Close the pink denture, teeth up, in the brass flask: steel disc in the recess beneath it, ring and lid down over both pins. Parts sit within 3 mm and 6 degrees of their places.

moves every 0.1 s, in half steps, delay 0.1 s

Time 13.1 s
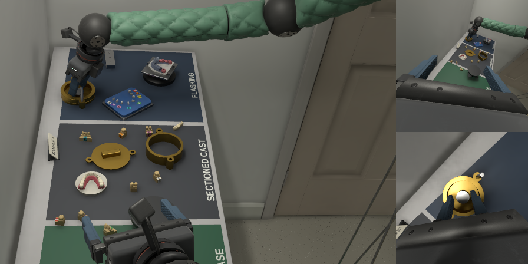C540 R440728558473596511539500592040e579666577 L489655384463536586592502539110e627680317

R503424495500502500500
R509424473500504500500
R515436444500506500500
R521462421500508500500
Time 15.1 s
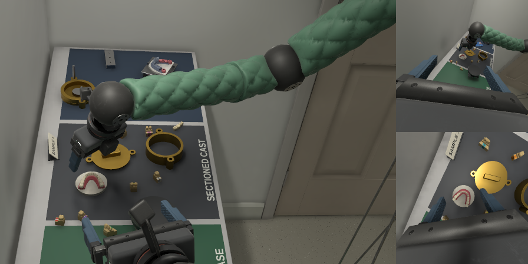C540 R461720473475594523568500573081e577683535 L489655384463535586592502539110e627680317

R502526499
R501512502
hold
R502496501
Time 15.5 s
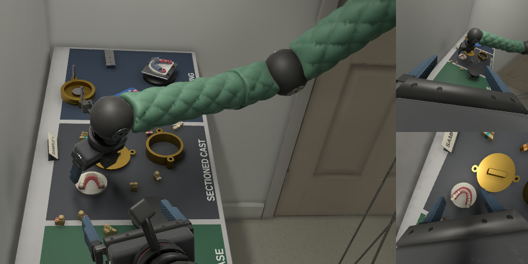C540 R461724473475594523568500573081e578684534 L489655384463536586592502539110e627680317

hold
hold
hold
R501498504
R500498506
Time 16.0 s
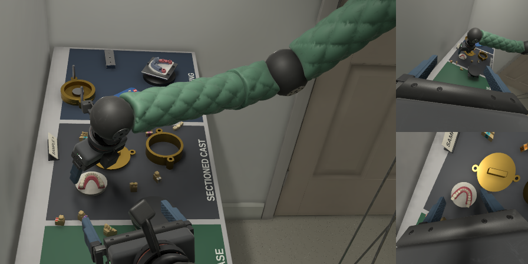C540 R461724473475594523568500573081e578684534 L489655384463535586592502539110e627680317

R501498504
hold
hold
R502510501e489494493
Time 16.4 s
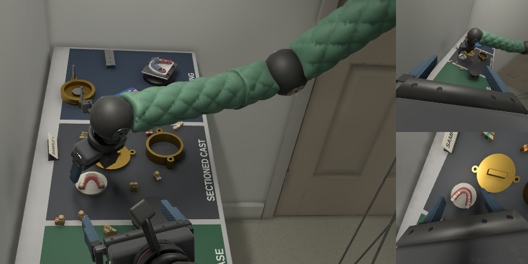C540 R461724473475594523568500573081e578684534 L489655384463535586592502539110e627680317

R502524501
R503530503
R503532503
R501526502500498500500
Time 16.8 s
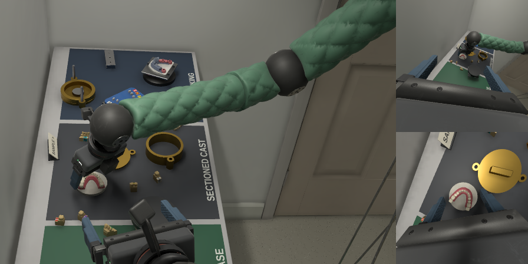C540 R461731473475594523568500573081e579685534 L489655384463536586592502539110e627680317

R501516502
hold
hold
R503498503500500500487
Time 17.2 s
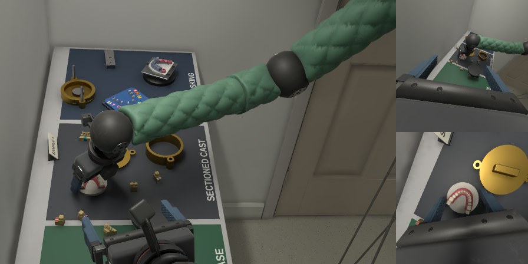C540 R461734473475594523567500574081e579685534 L489655384463535586592502539110e627680317

R503498503
hold
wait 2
R502496501500500500495
hold
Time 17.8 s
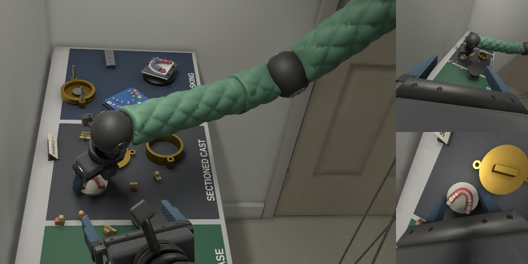C540 R462734473475594523567500574072e579685534 L489655384463535586592502539110e627680317

hold
hold
R501478502
R501456502
R501434504
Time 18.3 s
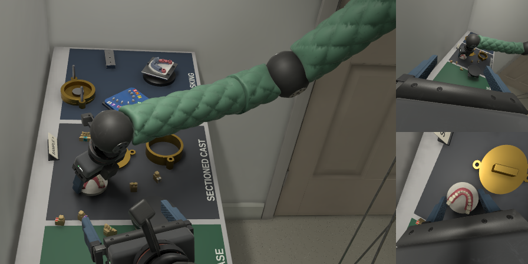C540 R461731473475594523567500574072e579685534 L489655384463535586592502539110e627680317

R500418508500498500500e475480510
R496414524500488500500e474474528
R490420543500476500500e477470546
R487448557500468500500
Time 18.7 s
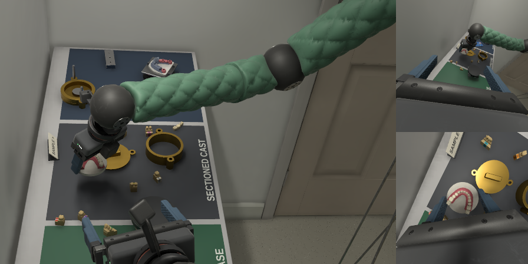C540 R461714477473594522562500578072e576680542 L489655384463535586592502539110e627680317

R485472562500466500500
R485486564500464500500
R485494562500464500500
R485496562500462500500
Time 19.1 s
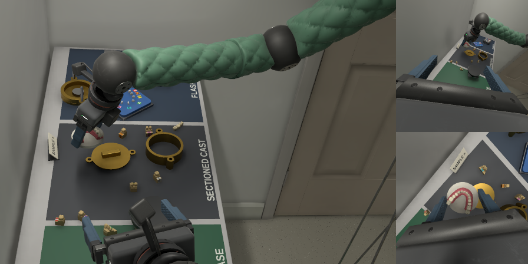C540 R457709490468594514539500592072e577676557 L489655384463536586592502539110e627680317

R486496560498464499500
R485496562498464499500
R487498563499464502500
R487496563499464502500
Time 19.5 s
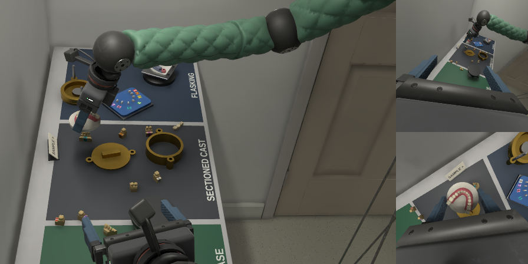C540 R453709503466594504511500599072e579670570 L489655384463536586592502539110e627680317

R488496561500464500500e494468544
R488496561500464500500
R488496561500464500500
R488496561500464500500
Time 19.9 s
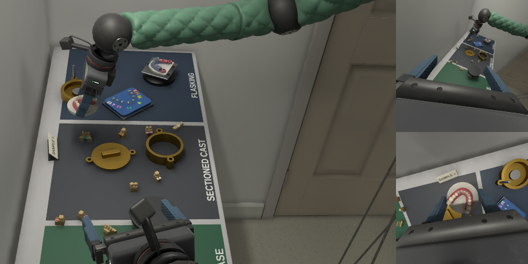C540 R449709516466594494484500599072e580663581 L489655384463536586592502539110e627680317

R488496561500462500500
R488496559500464500500
R490496559500464500500
R490496561499464502500
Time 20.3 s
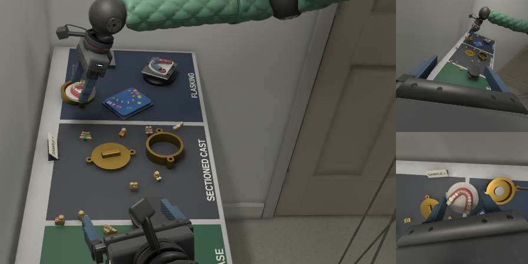C540 R446709530469594485457500590072e580657589 L489655384463536586592502539110e627680317

R490496561499462502500
R490494559500464500500
R490496559502464501500
R490500559502464501500
